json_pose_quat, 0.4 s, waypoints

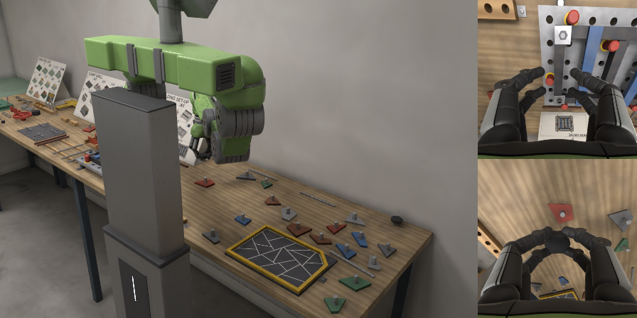R 409 286 151, 0 0 -100, 93 -38 0, 13, tips 19 -14 145, 18 15 145, -18 16 145, -18 -16 146. L 276 552 155, -1 0 -100, 2 100 0, 39, tips 18 27 146, 18 -28 146, -18 -27 146, -18 27 146. Base. Camera -732 -895 873, 69 59 -41, 65 -76 0
{"right": {"position": [0.409, 0.286, 0.151], "rotation": [0.000, -0.830, -0.557, 0.001], "gripper": 0.013, "thumb": [0.019, -0.014, 0.145], "index": [0.018, 0.015, 0.145], "middle": [-0.018, 0.016, 0.145], "ring": [-0.018, -0.016, 0.146]}, "left": {"position": [0.276, 0.552, 0.155], "rotation": [0.003, -0.011, -1.000, 0.001], "gripper": 0.039, "thumb": [0.018, 0.027, 0.146], "index": [0.018, -0.028, 0.146], "middle": [-0.018, -0.027, 0.146], "ring": [-0.018, 0.027, 0.146]}, "base": [0.000, 0.000, 0.000]}

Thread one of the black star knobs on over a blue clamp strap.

{"right": {"position": [0.410, 0.286, 0.151], "gripper": 0.000, "thumb": [0.017, 0.001, 0.139], "index": [0.019, -0.006, 0.135], "middle": [-0.017, -0.008, 0.134], "ring": [-0.017, 0.009, 0.134]}, "left": {"gripper": 0.038, "ring": [-0.018, 0.026, 0.146]}, "base": [-0.027, 0.088, -0.001]}
